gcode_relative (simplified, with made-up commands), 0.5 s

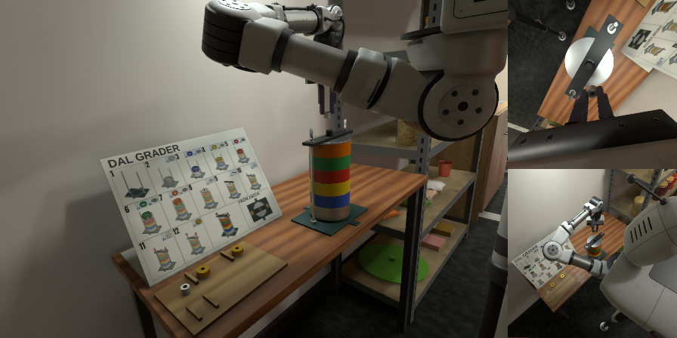R 536 -207 308, 0 1 -100, 80 60 1, 17. Base. Camera 175 540 407, 63 -72 -30, -77 -63 -9

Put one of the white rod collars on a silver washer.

G91 G1 X-27.8 Y-43.8 Z2.7 A0.0 B-0.3 C4.1 S8.2
